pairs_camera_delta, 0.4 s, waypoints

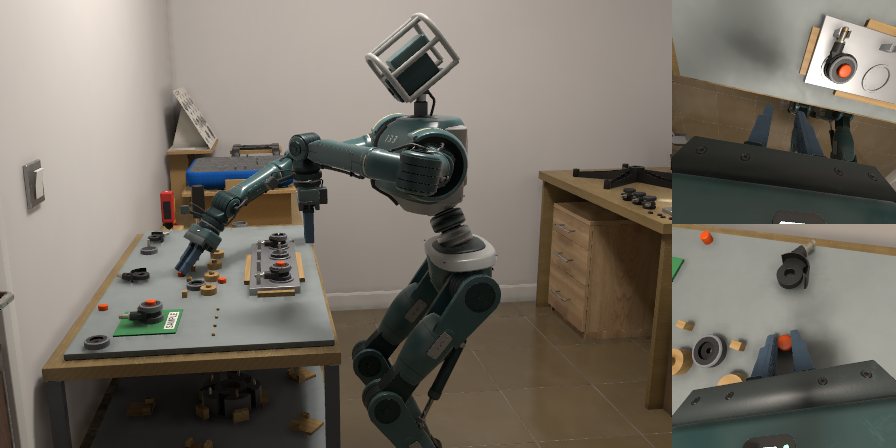R -409 118 1842, -53 83 -19, -58 -19 79, 20. L -63 28 1617, 3 97 25, -10 -24 96, 31. Base. Camera 585, -2 -97 -24

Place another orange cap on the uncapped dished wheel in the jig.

R: position x=+32 y=-54 z=+13 rotation rx=+0.0 ry=-1.8 rz=-0.3 grip=-20 | L: position x=+0 y=+0 z=+0
